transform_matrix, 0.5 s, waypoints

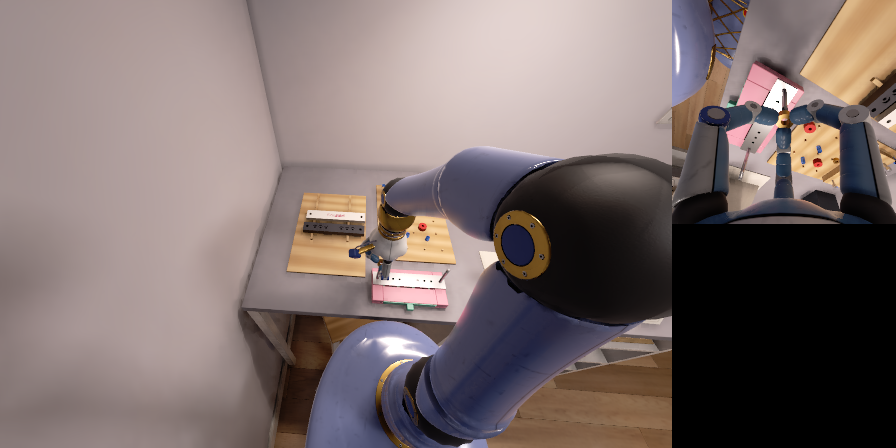R 354 63 112, 0 1 -100, 100 0 0, 14, tips 0 -15 132, 15 7 132, -12 7 132. Base. Head 5 52. Camera 15 157 702, 62 5 -78, 8 -100 0
matrix: 0.000 1.000 0.000 0.354 1.000 0.000 0.006 0.063 0.006 0.000 -1.000 0.112; gripper: 0.014; thumb: 0.000 -0.015 0.132; index: 0.015 0.007 0.132; middle: -0.012 0.007 0.132
base: 0.000 0.000 0.000
head: 0.079 0.902

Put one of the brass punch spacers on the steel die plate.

matrix: 0.000 1.000 0.002 0.355 1.000 0.000 0.006 0.062 0.006 0.002 -1.000 0.102; gripper: 0.000; thumb: 0.000 -0.013 0.131; index: 0.009 0.004 0.128; middle: -0.008 0.004 0.129
head: 0.079 0.900
